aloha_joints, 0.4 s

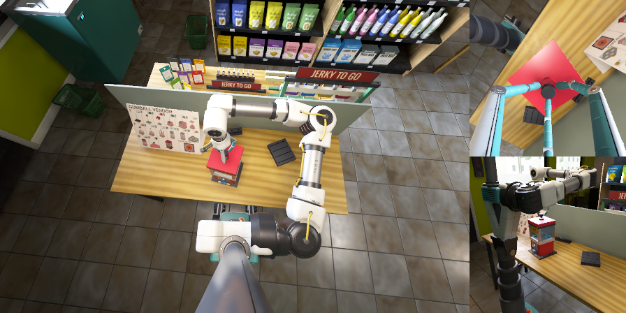R joints 103 16 -86 105 -81 98 -97, 382 57 331, 4 -6 -100, 99 11 4, 38, tips 0 -25 199, 23 13 199, -21 13 200. Torso joints 370. Base. Camera 57 -2 1129, 36 1 -93, 3 -100 0
[1.790, 0.284, -1.496, 1.839, -1.408, 1.703, -1.690, 0.22, 0.000, -0.025, 0.199, 0.023, 0.013, 0.199, -0.021, 0.013, 0.200, 0.370, 0.000, 0.000, 0.000]

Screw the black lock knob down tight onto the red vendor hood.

[1.750, 0.318, -1.461, 1.828, -1.391, 1.689, -1.908, 0.22, 0.000, -0.026, 0.199, 0.023, 0.013, 0.199, -0.022, 0.013, 0.200, 0.370, 0.000, 0.000, 0.000]
